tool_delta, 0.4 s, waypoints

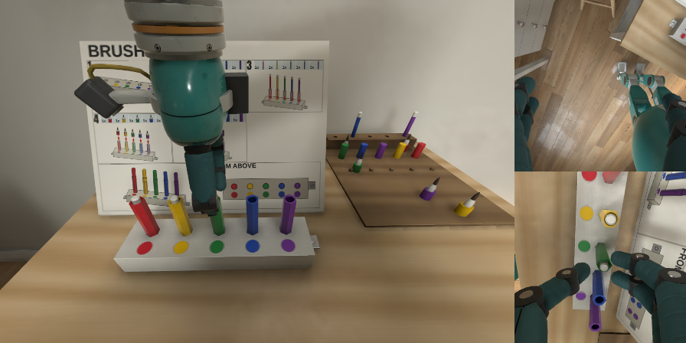R -57 159 170, -3 100 5, -18 -5 98, 21, tips 0 -19 145, 12 19 146, -12 19 146. L -410 -141 -46, 0 100 0, 91 -1 41, 126, tips 0 75 145, 12 -74 147, -12 -74 147. Base. Head -24 37. Camera 278, 0 60 80, 100 0 0

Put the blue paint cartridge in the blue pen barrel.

R473503463500500500499t500500500i500499500m500500500 B500500500
